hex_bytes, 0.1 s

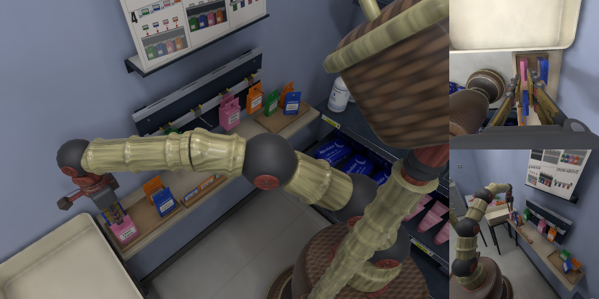R -342 785 410, 0 100 0, -66 0 75, 15. Base. Camera 935, -3 77 64, 100 3 0

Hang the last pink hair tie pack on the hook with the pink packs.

8017FE83F800800800FFF800800800
